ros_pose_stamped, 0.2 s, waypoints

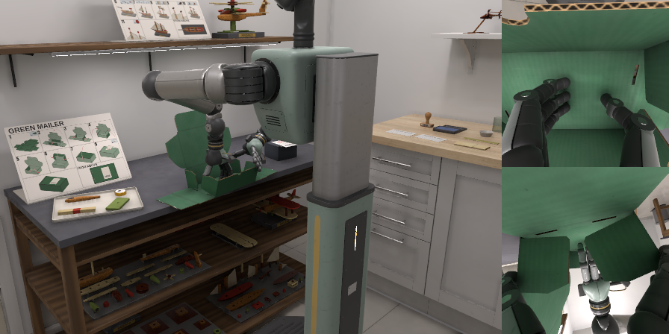R 468 -95 862, -9 87 -49, -99 -4 12, 126, tips 0 -102 125, 23 102 129, 0 102 128, -23 102 129. L 450 35 821, 1 -1 -100, 0 100 -1, 46, tips 0 33 145, 23 -31 146, 0 -31 146, -23 -31 146. Base. Camera -847 1070 1423, 69 -65 -31, -69 -73 -1
right_pose: {position: {x: 0.4681, y: -0.0955, z: 0.8621}, orientation: {x: -0.601, y: 0.619, z: 0.398, w: 0.313}}
right_gripper: {position: 0.1261}
right_thumb: {thumb_x: 0.0000, thumb_y: -0.1021, thumb_z: 0.1248}
right_index: {index_x: 0.0230, index_y: 0.1017, index_z: 0.1289}
right_middle: {middle_x: 0.0000, middle_y: 0.1024, middle_z: 0.1284}
right_ring: {ring_x: -0.0230, ring_y: 0.1025, ring_z: 0.1287}
left_pose: {position: {x: 0.4499, y: 0.0353, z: 0.8206}, orientation: {x: 0.001, y: 1.000, z: -0.003, w: 0.005}}
left_gripper: {position: 0.0462}
left_thumb: {thumb_x: 0.0000, thumb_y: 0.0332, thumb_z: 0.1448}
left_index: {index_x: 0.0230, index_y: -0.0313, index_z: 0.1464}
left_middle: {middle_x: 0.0000, middle_y: -0.0308, middle_z: 0.1463}
left_ring: {ring_x: -0.0230, ring_y: -0.0313, ring_z: 0.1464}
base: {forward: 0.0000, left: 0.0000, turn_left: 0.000}

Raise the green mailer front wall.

right_pose: {position: {x: 0.4697, y: -0.0903, z: 0.8608}, orientation: {x: -0.606, y: 0.613, z: 0.387, w: 0.327}}
right_thumb: {thumb_x: 0.0000, thumb_y: -0.1029, thumb_z: 0.1248}
right_index: {index_x: 0.0230, index_y: 0.1010, index_z: 0.1296}
right_middle: {middle_x: 0.0000, middle_y: 0.1014, middle_z: 0.1284}
right_ring: {ring_x: -0.0230, ring_y: 0.0954, ring_z: 0.1327}
left_pose: {position: {x: 0.4471, y: 0.0352, z: 0.8140}, orientation: {x: 0.000, y: 1.000, z: -0.009, w: 0.001}}
left_gripper: {position: 0.0461}
left_thumb: {thumb_x: 0.0000, thumb_y: 0.0323, thumb_z: 0.1457}
left_index: {index_x: 0.0230, index_y: -0.0338, index_z: 0.1472}
left_middle: {middle_x: 0.0000, middle_y: -0.0317, middle_z: 0.1464}
left_ring: {ring_x: -0.0230, ring_y: -0.0310, ring_z: 0.1463}
base: {forward: 0.0000, left: -0.0001, turn_left: 0.000}
